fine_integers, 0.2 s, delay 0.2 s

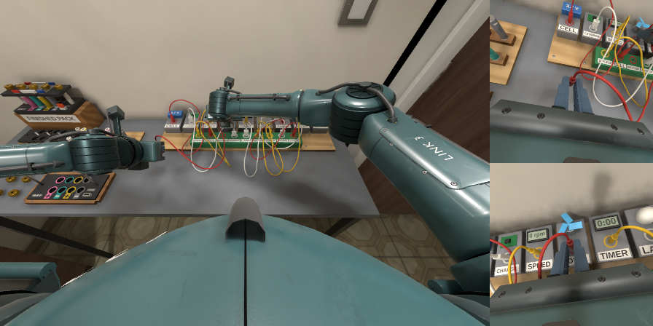R 641 67 70, 70 2 -71, 4 -100 0, 10. L 451 256 100, 71 -2 -70, -2 -100 0, 10. Base. Head 0 52. Camera 105 0 475, 62 0 -79, 0 -100 0
64072,6698,6959,-28954,-563,-11933,1013,45050,25641,9971,28924,-309,12049,963,0,0,0,22,9057

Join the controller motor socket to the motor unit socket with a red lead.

63949,6705,5032,-28962,-557,-11929,0,45027,25629,9984,28921,-310,12053,0,-7,3,-1,23,9054
